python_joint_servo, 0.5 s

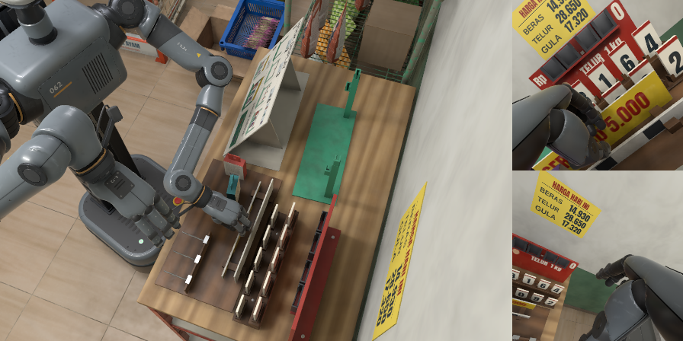R joints 86 65 -36 83 -107 100 -148, 587 -187 523, 0 0 -100, 100 0 0, 96, tips 17 -13 122, 29 106 123, 6 107 125, -18 107 121. L joints 51 27 -79 91 -3 -84 102, 617 7 74, 34 10 -94, -90 -24 -35, 17, tips 17 -30 124, 25 -63 125, 6 -64 125, -13 -40 67. Torso joints 683. Camera 971 -327 1323, -30 37 -88, 79 61 -2
right.servo_j([1.503, 1.133, -0.621, 1.453, -1.867, 1.753, -2.589])
right.gripper.move(0.096)
right.move_thumb(0.017, -0.013, 0.122)
right.move_index(0.029, 0.106, 0.123)
right.move_middle(0.006, 0.107, 0.125)
right.move_ring(-0.018, 0.107, 0.121)
left.servo_j([0.887, 0.472, -1.385, 1.583, -0.046, -1.459, 1.777])
left.gripper.move(0.017)
left.move_thumb(0.017, -0.030, 0.124)
left.move_index(0.025, -0.063, 0.125)
left.move_middle(0.006, -0.064, 0.125)
left.move_ring(-0.013, -0.040, 0.067)
torso.move(0.683)

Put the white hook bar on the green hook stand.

left.servo_j([0.879, 0.461, -1.402, 1.556, -0.064, -1.446, 1.797])
left.move_index(0.025, -0.064, 0.125)
